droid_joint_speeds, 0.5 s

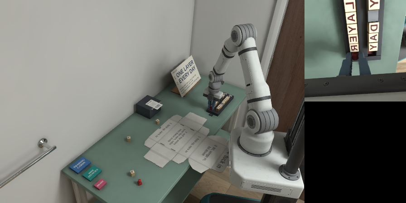R joints 61 36 122 0 23 54, 270 -387 37, 0 0 -100, -91 42 1, 13. Torso joints 516. Base. Camera 365 1089 1123, 15 -79 -59, -98 -19 1

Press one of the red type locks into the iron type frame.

[0.00, 0.07, -0.02, 0.00, -0.05, 0.00, 1.00, -0.001, 0.000, 0.000, 0.000]
